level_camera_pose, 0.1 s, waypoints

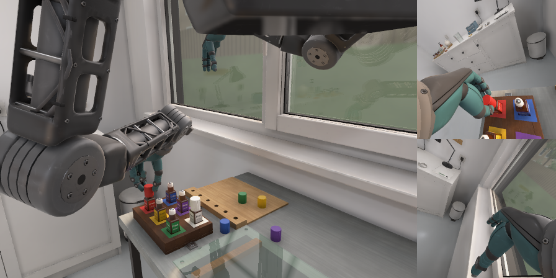R 6 11 1035, 0 100 0, -27 0 96, 96, tips 15 -12 123, 21 106 124, 4 106 125, -13 107 122. L -182 330 707, 0 100 0, 91 0 -41, 23, tips 15 -28 124, 24 -66 125, 6 -66 125, -10 -40 66. Camera 432, -1 27 96, 100 3 0
R501503509500600500473500596096t500500500i500500500m500500500r500500500 L455583427500600500591500459023t500500500i500500500m500500500r500500500

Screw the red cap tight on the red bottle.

L454583427500600500583500445002t504468486i498513495m499513493r500500497
